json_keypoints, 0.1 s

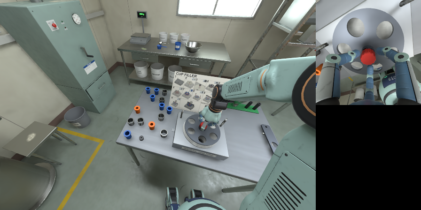R 400 -39 156, 0 0 -100, -91 -41 0, 47, tips 0 -31 146, 31 11 146, -23 20 146. Base. Camera 52 215 706, 66 5 -75, 7 -100 0
{"arm": {"points": [399.8, -38.7, 275.6, 430.8, -25.1, 155.6, 369.4, -52.7, 155.5], "thumb": [0.0, -31.4, 146.2], "index": [31.1, 10.9, 146.4], "middle": [-23.5, 19.6, 146.4]}, "base": [0.0, 0.0, 0.000]}

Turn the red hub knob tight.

{"arm": {"points": [398.9, -34.2, 292.7, 441.3, -14.6, 172.8, 357.1, -54.1, 172.6], "thumb": [0.0, -45.2, 145.7], "index": [39.0, 19.8, 146.3], "middle": [-38.5, 22.9, 146.3]}, "base": [0.0, 0.2, 0.000]}
